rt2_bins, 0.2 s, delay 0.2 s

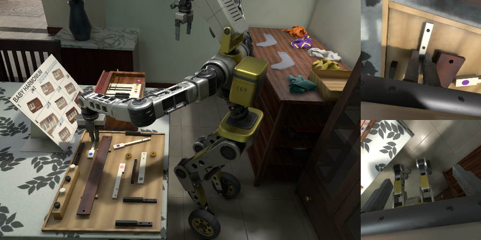R 370 -162 334, 0 0 -100, 0 -100 0, 110. L 435 483 28, 0 0 -100, -84 -54 0, 9. Base. Camera -300 1083 824, 37 -71 -60, -86 -50 6

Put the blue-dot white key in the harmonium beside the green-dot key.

0 128 128 128 128 128 128 0 128 127 156 128 128 131 254 128 128 128
